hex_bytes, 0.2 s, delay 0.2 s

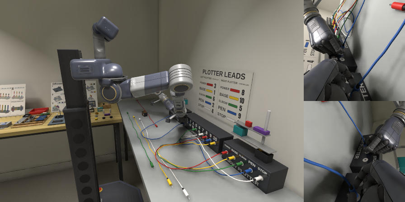R 230 440 989, 57 80 20, -29 -3 96, 1, tips 19 35 107, 20 57 108, 6 45 63, -10 43 56, -22 41 51. L 181 441 1143, 54 83 11, -25 4 97, 1, tips 19 -34 106, 20 -57 108, 7 -45 62, -10 -43 56, -22 -42 50. Base. Camera 486, 0 27 96, 100 1 0

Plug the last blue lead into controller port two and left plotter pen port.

8897F77D08098487DAED28008008008008008008008008008008008008008008008877F27BB7D88367B5EAF8007F78007F97F38028007FF80D800800800800800800800800800
